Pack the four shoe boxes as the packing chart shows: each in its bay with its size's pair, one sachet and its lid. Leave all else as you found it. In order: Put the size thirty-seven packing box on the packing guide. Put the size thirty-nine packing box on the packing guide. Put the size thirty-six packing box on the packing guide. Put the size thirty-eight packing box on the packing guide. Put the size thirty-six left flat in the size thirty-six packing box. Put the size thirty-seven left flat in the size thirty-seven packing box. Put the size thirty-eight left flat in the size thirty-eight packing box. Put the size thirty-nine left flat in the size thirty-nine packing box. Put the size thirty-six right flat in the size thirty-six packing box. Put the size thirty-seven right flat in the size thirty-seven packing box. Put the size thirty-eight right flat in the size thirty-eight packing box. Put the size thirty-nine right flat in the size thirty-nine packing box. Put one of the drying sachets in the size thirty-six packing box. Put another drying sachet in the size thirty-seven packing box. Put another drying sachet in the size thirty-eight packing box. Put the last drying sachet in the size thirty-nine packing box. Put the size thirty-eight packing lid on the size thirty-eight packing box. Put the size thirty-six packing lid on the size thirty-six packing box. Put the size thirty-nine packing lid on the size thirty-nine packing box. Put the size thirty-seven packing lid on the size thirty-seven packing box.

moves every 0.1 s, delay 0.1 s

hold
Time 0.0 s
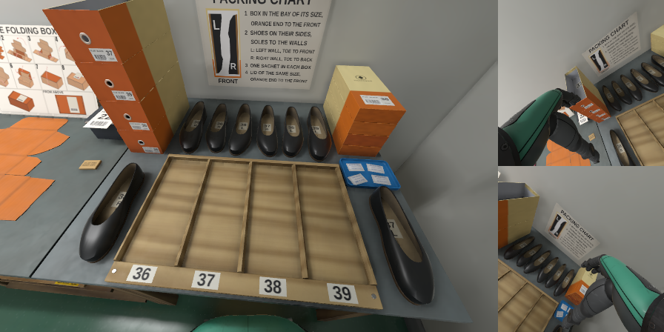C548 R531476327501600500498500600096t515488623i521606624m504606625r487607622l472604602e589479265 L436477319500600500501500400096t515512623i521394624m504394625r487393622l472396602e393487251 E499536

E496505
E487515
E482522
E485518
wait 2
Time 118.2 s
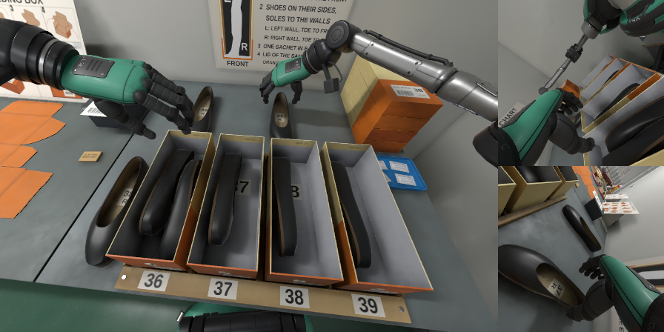C553 R524582378503594534400500508068t515505624i521588625m504588625r487589622l473588609e593536293 L466553312536592513407535507063t515492624i521415625m504414625r487414622l473412609e377531244 E495541

R501522498499499500500t500505500i500495500m500495500r500495500l499500499e500506500 L522491510482479495500e504494510
R501524498t500505500i500495500m500495500r500495500l499502499 L526490511479475494500e504490510
R500522498t500505500i500495500m500495500r500495500l499503498 L527489512478474493500
R500516498t500499500i500495500m500495500r500495500l499504498 L527489512478473493500
R500511499t500499500i500495500m500495500r500495500l499504498 L527490511477473493500
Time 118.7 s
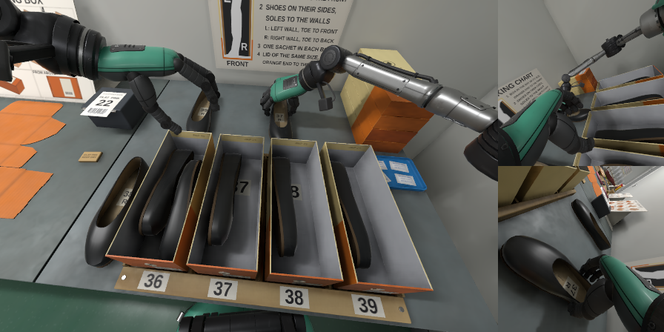C553 R524594377503594533400500507055t515511624i521580625m504581625r487581622l473582611e592540293 L479549317544590496418538456063t515492624i521415625m504414625r487414622l473412609e379528250 E495541

Ri500499500m500495500r500495500l499508498 L527490511477473493500
Rm500495500r500495500 L527490512477473493500
Ri500501500m500495500r500495500 L527490511478473493500
Rt501509500i500496500m500498500r500496500 L526491511478473494500e514474516
Rt502523497i499488498m500496498 L524493511477473494500e518472517
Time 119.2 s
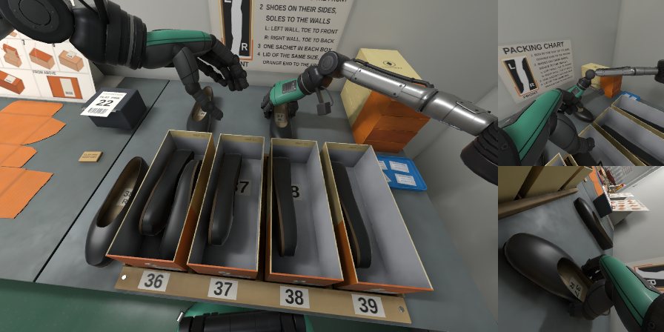C553 R524596377503594534400500507053t515508624i521579625m504575626r487574622l472590609e592541292 L494543323560578484456516412063t515492624i521415625m504414625r487414622l473412609e384520259 E495541

Rt503536493i499482497m500493498r501496499l500499500 L523494511477472494500
Rt503537491i499482496m500491497r501494499 L523495510478472493500
R499500499t502538491i500480496m500488497l500499500 L522497509477473493500
Rt502537491l500498501 L521497509477473494500
L521497509477473494500e527480516
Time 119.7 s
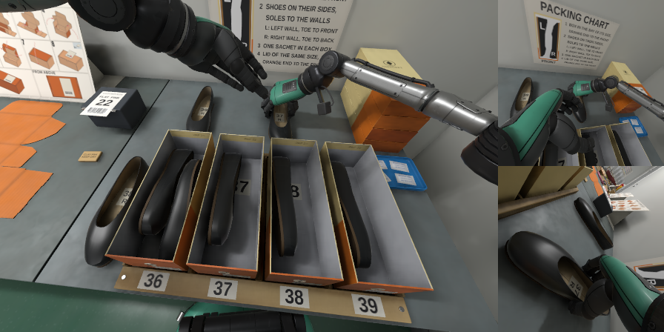C553 R524596377503594534400500507048t515512624i521577625m504575625r488574622l472589609e592541292 L507540329576563488504476403063t515492624i521415625m504414625r487414622l473412609e394508268 E495541

L521497509477473493500
R500499500l500501500 L522497508478474494500
R500494500 L523500507481478495500
R500487500 L524503506485482496500
R502473499502500501500 L521505504491489497500
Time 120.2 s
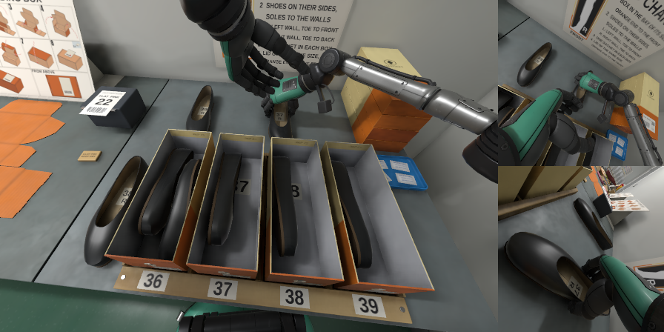C553 R524594377503594533400500507048t516512624i521577625m504575625r488573622l472588610e592540292 L519539333585553502539440430063t515492624i521415625m504414625r487414622l473412609e410499277 E495541

R504460498504501501500 L515506501496495499500
R510449495508502503500e521481488 L508504499e508497502
R515444491512503504500
R520443483515505505500
R521445475517505506500
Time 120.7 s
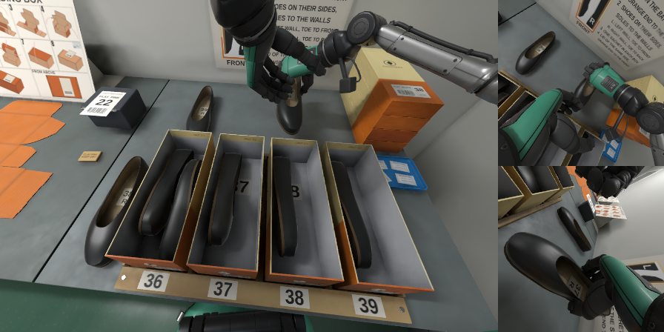C553 R530570375500588547401494510048t516512624i521577625m504575625r488573622l472588610e602533287 L525541334586551505543435437063t515492624i521415625m504414625r487414622l473412609e417498280 E495541

R522447467518505506500
R521451461518505506500
R520454461517505505500t500537490
R518458464516504505500
R513468473512503504500
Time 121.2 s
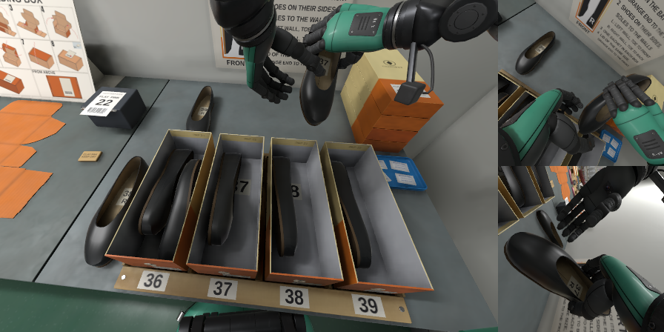C553 R541542358497567574403479515048t516512624i521577625m504575625r488573622l472588610e622529262 L525542334586551505543435437063t515492624i521415625m504414625r487414622l473412609e417498280 E495541

R509479482507502503500
R504489492504501501500
R501497498501500500500
hold
L500499500
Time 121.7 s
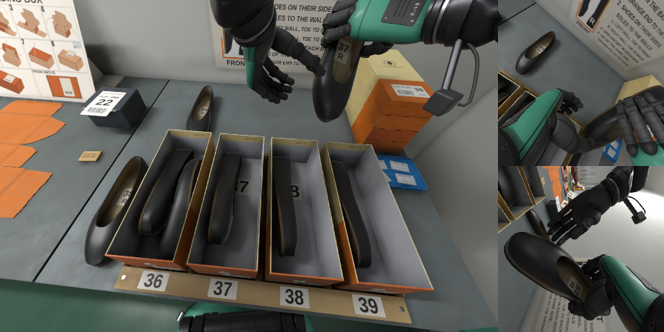C553 R545534351497559581405474515048t515512624i521577625m504575625r488573622l472588610e626527250 L525542334586552505543435437063t515492624i521415625m504414625r487414622l473412609e417498280 E495541

L501500499t500497500i500503500m500503500r501502500l500502500
L505503497501501500500t500495500i500505500m500505500r501505500l500504500
L510508496502502500500m500505500
L518510494501503500500t500495500i501505500m500505500r500505500l499503500
L525510492501502500500t500496500i501505500m500505500r500505500l499503500
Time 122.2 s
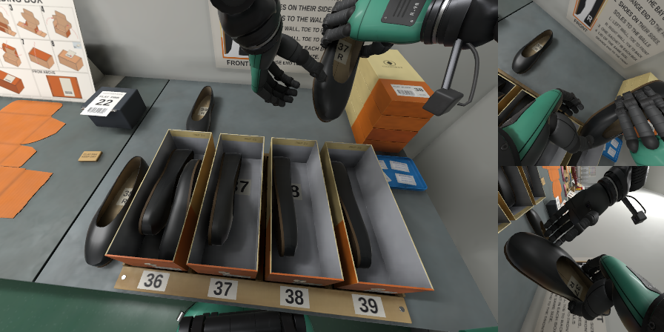C553 R545534351497559581405474515048t515512624i521577625m504575625r488573622l472588610e626527250 L528544333586552504542436435054t515488624i520419625m504419626r488418622l473416610e419498281 E495541

L524507493t500496500i500505500m500505500r500505500l500504500
L518504495t500496500i500505500m500505500r500505500
Rt499537490m501489497 L509501497t500496500i500505500m500505500r500506500l500503500e508497501
L502500499t500496500i500505500m500505500r500506499l500504500e503496499
Lt500496500i500505500m500505500r500506499
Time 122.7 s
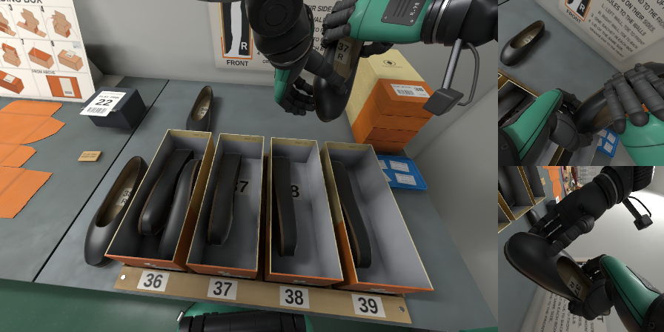C553 R544534351497559581405474515048t515512624i521577625m504575625r488574622l472588610e626527250 L537547331586552504541437434041t515482624i521427625m504427626r488426622l473421610e427498284 E495541

Lt500496500i500505500m500505500r500506500l500504500
Lt500496500i500505500m500505500l500504500
Lt500500499i500500499m500506500r500504500
Lt500493499i500504499m500502499r500505500l500506500
Lt501479495i499510497m500504498l500508500
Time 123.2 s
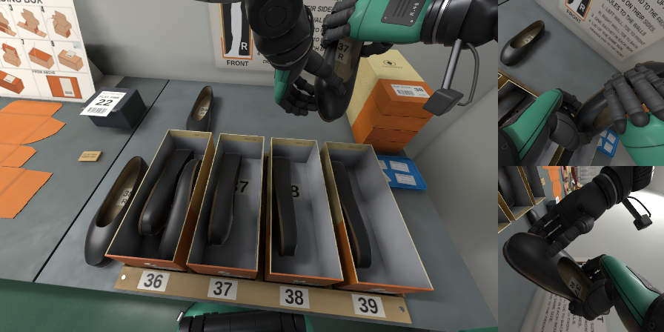C553 R544534351497559581405474515048t514512624i521577625m504575625r488574622l472588610e626527250 L537547331586552503541437434034t515481624i521431625m504433626r488433622l473427610e427498284 E495541

Lt503466490i499517496m500506497r500504499
Lt504464487i499518494m500509496r500506498
Lt504465487i500519494m500510496l500503500
Lt504465487i500520494
L500500500
hold
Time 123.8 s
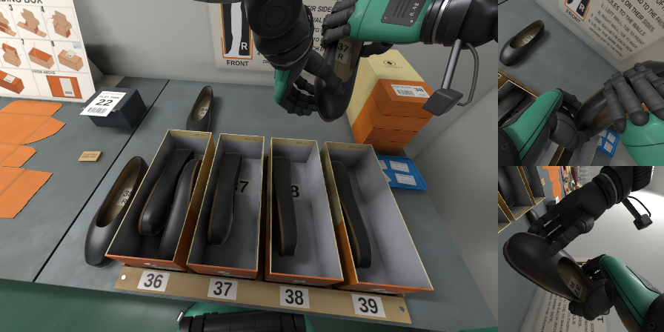C553 R544534351496559581405474515048t514512624i521577625m504575625r488574622l472588610e626527250 L537547331586551503540437434030t515477624i522432625m503433625r487434622l473436610e427498284 E495541

hold
Rt501528495i500485497m500492498r500495499 L500499499500500500500
R500498499t500510499i500495499m500497499r500498500
Rt500499500i500501500m500501500r500501500
R500497498r500502500 L500500500
R501494495t499499500i500502500m500502500r500503500l500502499
R502488491t500499500i500502500m500503500r500503500l500503499
R505479485t500496500i500506500m500507500r500507500l500507498
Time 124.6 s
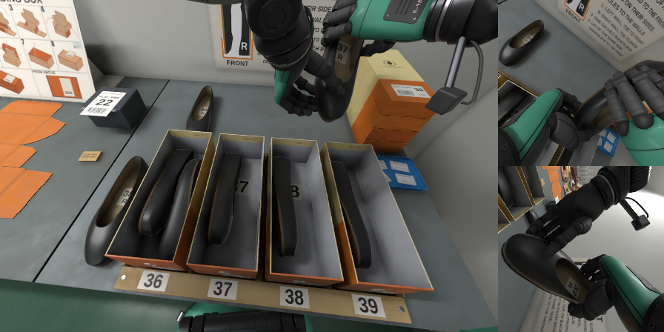C553 R545533350497559581405474515053t514509624i521578625m504576625r488576622l472588610e626527250 L538547331586551503540437434029t516477624i522432625m503433625r487435622l473436610e427498284 E495541

R511472481t500493500i500510500m500511500r500513500l499512495 L499499499501501500500
R525469484i500510500m500511500r500513499l500511496 L495499499504505501500t500465487m501509497
R539471491t501496500l500507497 L490500499509510502500
R552474498t501499500l500502499 L484501499514517504500
R561477503l500499501 L479502499518522505500
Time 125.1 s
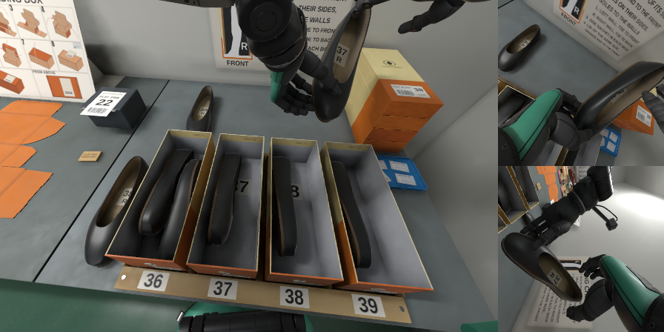C553 R555519343497559581405474515072t514503624i522589626m504589626r488590622l472600605e628526241 L535547331585553500536442427029t517477624i521432625m504434625r487436621l473436610e424499283 E495541

R563478505t500501500l500498501 L476502499520525505500
R558479505l500497502 L476502498521526505500t499465487e471509489
R544484504l500497502 L476502498521526505500e472510488
R530490502l500497501 L476501497521526506500e474511488
R515495501l500496502 L476502497521526506500
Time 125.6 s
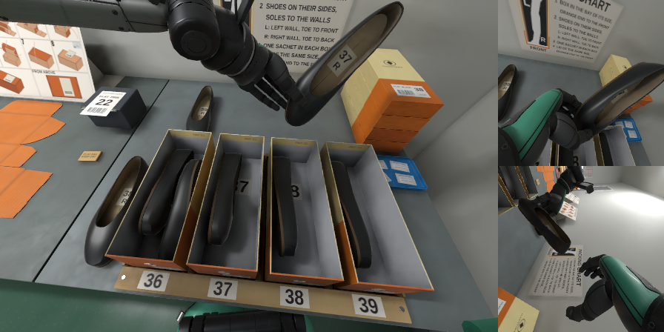C553 R585508345496559581405474515072t515503624i522590626m504590625r488591621l472597606e629525235 L523548329575564484500476403029t517477624i521432625m504434625r487436621l473436610e408504278 E495541

L477501497521526505500
L479502495521526505500t499465487m501508497
L482501493521526506500
L486500489521526506500
L490499486521527505500
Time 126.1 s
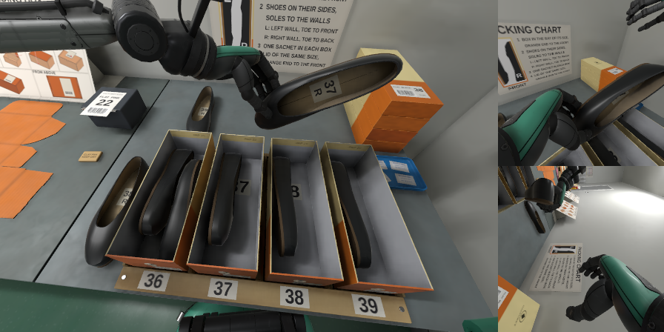C553 R589507346497559580405474515072t515503624i522590626m504590625r488591621l472592608e629525235 L511550327558579480455511411029t516477624i522432625m505434625r487435621l473436610e397514273 E495541

L492499484521527505500
L493499483521527506500
L494498482521526506500e495511497
L494499481521526506500e497508498
L494499481520527506500e498508499
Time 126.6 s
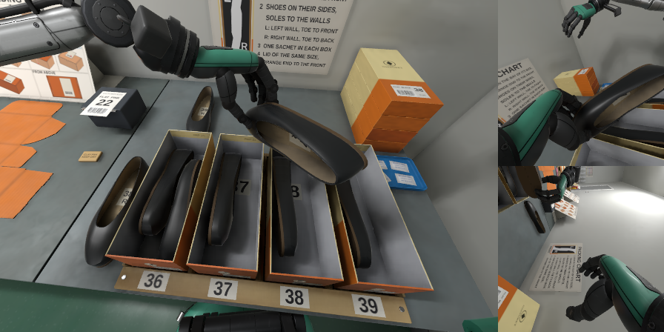C553 R589507346497559580405474515072t515503624i522590626m504590625r488591621l472593608e629525235 L506550319541591490418532453029t515477624i522432625m505433625r487435622l473436610e393523271 E495541

R500499500 L493499482520526505500e500508500
L493501484518524505500e498508499
L494505485516521505500e500506500
L496506490511515503500e500504500
L498506494506509502500
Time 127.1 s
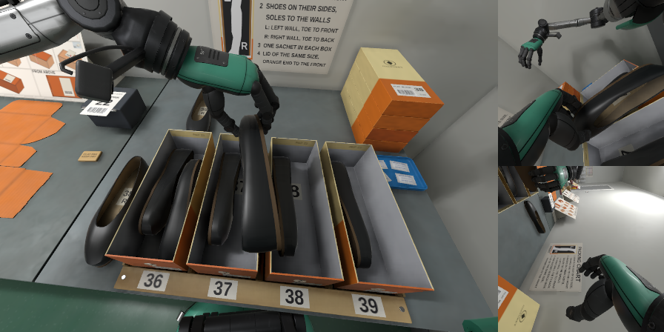C553 R589507346497559580405474515072t515503624i522590626m504590625r488591621l472593608e629525236 L502551310530595508405530506029t515477624i522432625m505433625r487435622l473436610e392527270 E495541

L499504497502504501500
L500501499
hold
L500499500500500500500
L500499500
L500502501501502499500
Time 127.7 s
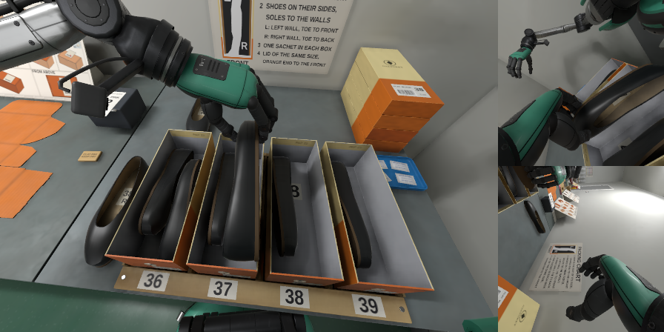C553 R589507346497559580405474515072t515503624i522590626m504590625r488591621l472593608e629525236 L501553309530595511405528515029t515477624i522432625m505433625r487435622l473436610e392527270 E495541

L501507501502504499500
L502517501503504499500
L503525500503502500500
L503528499502499500500
L502526499501498499500
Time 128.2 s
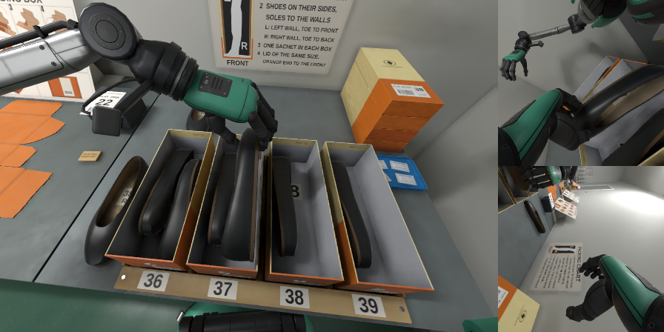C553 R589507346497559580405474515072t515503624i522590626m504590625r488591621l472593608e629525236 L502560309531594514406528521029t515477624i522432625m505433625r487435622l473436610e392531270 E495541

L498525499500497498500e494508493
L494524500500497497500
L493522500500498496500t502465487m500508498r501506498
L494518500500498495500
L497513500500499496500
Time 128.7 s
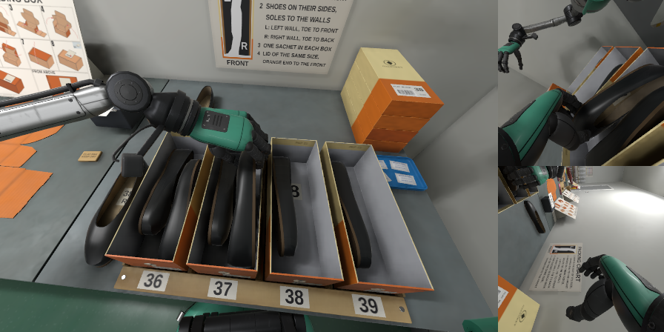C553 R589507346497559580405474515072t515503624i522590626m504590625r488591621l472593608e629525236 L501574309534592516407532517029t514477624i522432625m505433625r487434622l473436610e389537266 E495541

L498508500500499498500
L499503500500500499500
L500501499
hold
hold
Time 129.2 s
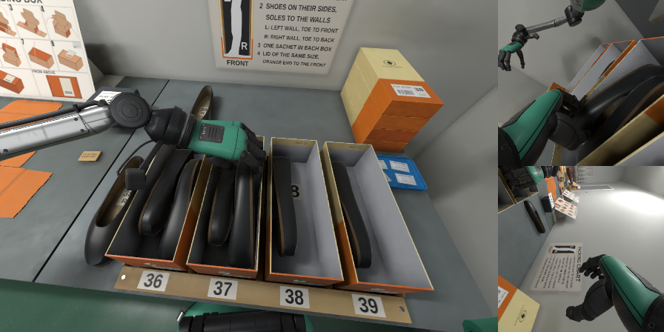C553 R589507346497559580405474515072t515503624i522590626m504590625r488591621l472593608e629525236 L500578309538591517408536516029t515477624i522432625m505433625r488434622l473436610e388541264 E495541

hold
hold
L500498500
hold
L500498500
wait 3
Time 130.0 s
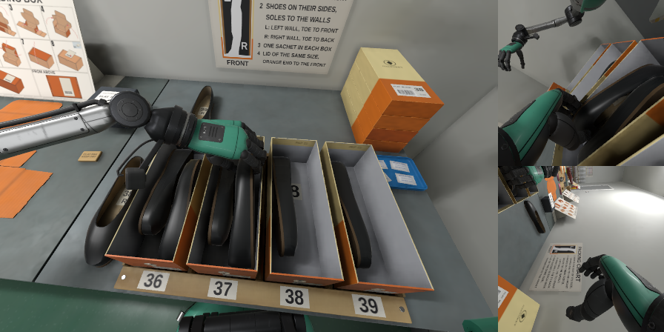C553 R589507346497559580405474515072t515503624i522590626m504590625r488591621l472593608e629525236 L500578309538591517408535516029t515477624i522432625m505433625r488434622l473436610e388541264 E495541

R490503497499500500500 Lt501482495i499510497m500504498r501503499
R478506494498500499500 Lt501500500i500501500m500501500r500501500
R462511490496499498500 L499497500t500501500i500499500m500499500r500499500l500499500
R448516487494499498500 L499495500t500501500i500498500m500498500r500498500l500498500
R440519486494499498500 L499491500i500497500m500497500r500497500l500497500
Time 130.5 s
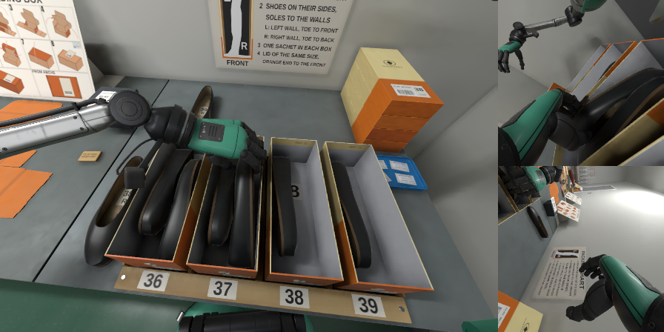C553 R577511343498563578404477516072t515503624i522590626m504590625r488591621l472593608e629525236 L500577310538591517408535517034t515480625i522431626m505432625r488434622l473436610e388540264 E495541

R437519485494499498500 L498487499t500501500i500497500m500497500r500497500l500496500
R436519484493498497500 L497480499t500506500i500492500m500492500r500491500l500489500
R436519483493498497500e493496533 L494474500t500510500i500488500m500487500r500488500l500485500e496488497
R436519484493499498500e490493538 L486470501t500512500i499486500m500486500r500484500l500484500e492486492
R436519484493499498500 L476468500t500508500i499491500l500489500e489488486
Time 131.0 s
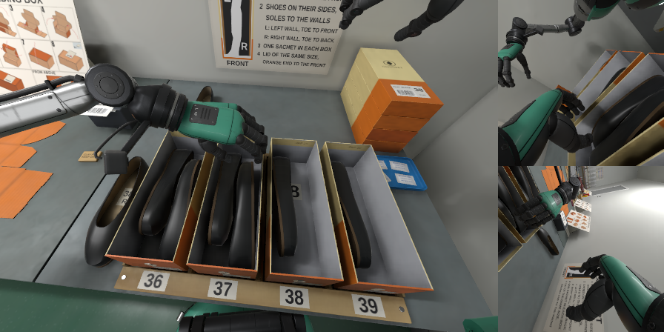C553 R543522334500572569403484516072t515503624i522590626m504590625r488591621l472593608e627525248 L498567310538591517408535516051t515487625i522420626m505421625r488422622l473422610e387537263 E495541

R436521484493498498500 L463471499e483492476
R436519484493498498500 L451475498l500497499e480493467
R436520483493499498500 L443479497e480493462
R436519483494499498500 L439480498499500500500t500499500e483493462
R436519484494499497500 L438480498e486493463
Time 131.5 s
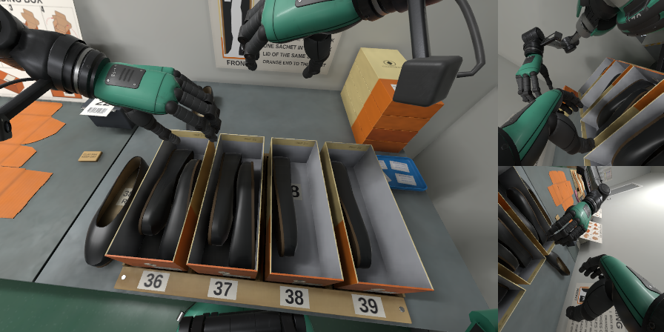C553 R509533324502581559402491516072t515503624i522590626m504590625r488591621l472593608e613519274 L474553309538591518408536516064t515493624i521414626m505415625r488414622l473413609e378532249 E495541

R436519485493498497500 L437481497
R436520484493498498500 L437481497
R437520484493499498500e439492530 L437481498
R437520484494499498500e437492523 L438481498
R436520484494498498500 L438481498
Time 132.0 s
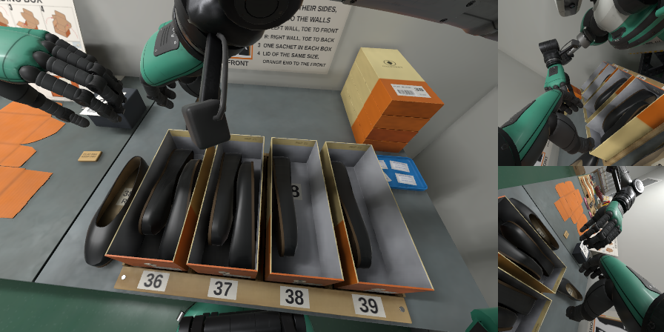C553 R474545315506587548401499515072t515503624i522590626m504590625r488591621l472593608e582514297 L440542307539591517408536516063t515492625i521414626m505415625r488414622l473412609e373529231 E495541

R436520484493498498500 L440482498
R437520485493498499500 L445484498
R438521485494499499500e438506499 L459488498
R441522486494499499500e442502493 L473492499499500500500
R453528489495499499500e456506492 L487496500
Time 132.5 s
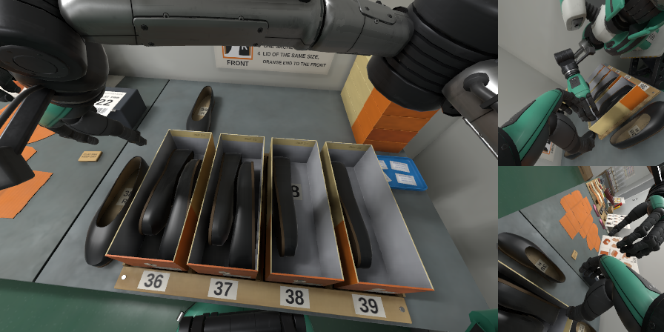C553 R440556305510592538401505513072t515503624i522590626m504590625r488591621l472593608e547515301 L413534306539591517408536516063t515492625i521414626m505415625r488414622l473412609e373527227 E495541

R468535493497499500500e470513494
R484541497498499501500e485518498 L501500500500500501500
R495542500
R500535501e500523502
R501524500e501524502 L500500500
